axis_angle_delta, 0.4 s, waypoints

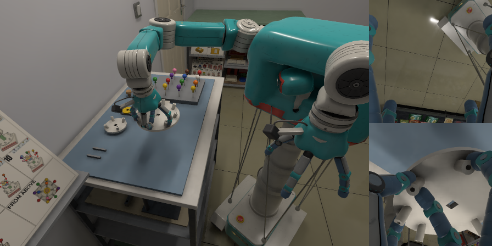R 495 -300 1056, -17 -10 -98, -84 -51 20, 4, tips 0 -29 122, 55 0 123, 0 -12 114, -54 0 123. L 430 128 1125, 0 0 -100, 0 -100 0, 126, tips 0 73 123, 73 0 123, 0 -73 123, -73 0 123. Base. Camera 771 155 1473, -52 -57 -64, -72 70 -4

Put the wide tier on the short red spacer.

right position: -4.1 -7.1 5.5; rotation: -0.03 0.05 1.00 2.3; gripper: 0.0; thumb: 0.0 3.0 -1.7; index: -5.2 -0.4 -1.6; middle: 0.0 -1.5 -1.4; ring: 5.2 -0.4 -1.7
left position: 0.0 0.0 0.0; rotation: 0.16 -0.99 0.05 0.1; thumb: 0.0 0.0 0.0
base: 0.1 0.0 0.0
